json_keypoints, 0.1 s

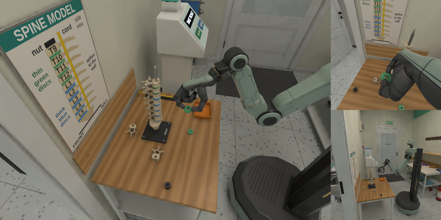R 563 412 298, -11 48 -87, 98 22 0, 13, tips 22 33 129, 23 78 130, 8 53 82, -13 50 73. Base. Camera 319 886 825, 43 -57 -71, -80 -59 -1
{"arm": {"points": [575.8, 354.9, 402.7, 546.8, 408.3, 297.9, 579.1, 415.5, 297.9], "thumb": [22.3, 32.9, 129.0], "index": [23.4, 77.6, 130.3], "middle": [8.0, 52.6, 82.3], "ring": [-13.3, 49.6, 72.6]}, "base": [0.0, 0.0, 0.000]}

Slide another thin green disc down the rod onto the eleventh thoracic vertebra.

{"arm": {"points": [606.6, 356.3, 447.0, 576.3, 408.7, 342.2, 606.6, 416.7, 342.1], "thumb": [22.0, 33.6, 127.7], "index": [24.1, 75.0, 129.3], "middle": [8.0, 52.5, 81.9], "ring": [-13.3, 49.2, 72.6]}, "base": [-0.1, 0.0, 0.000]}
